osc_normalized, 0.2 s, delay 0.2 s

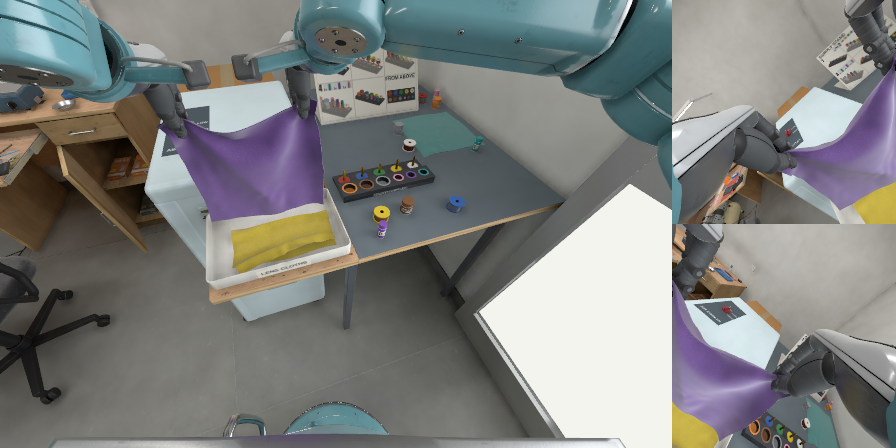R 544 56 328, 28 10 -96, 91 29 30, 0, tips 14 40 125, 21 49 125, 4 48 126. L 490 226 328, 28 9 -95, -91 -29 -30, 0, tips 13 -38 125, 20 -50 125, 5 -48 126. Base. Head 0 50. Camera 145 0 517, 64 0 -77, 0 -100 0

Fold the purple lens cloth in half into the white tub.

[0.000, 0.000, 0.000, 0.000, 0.000, 0.000, 1.00, 0.000, 0.000, 0.000, 0.000, 0.000, 0.000, 0.000, 0.000, 0.000, 0.000, 0.000, 0.000, 0.000, 0.000, 0.000, 1.00, 0.000, 0.000, 0.000, 0.000, 0.000, 0.000, 0.000, 0.000, 0.000, 0.000, 0.000, 0.000, 0.000, 0.000]
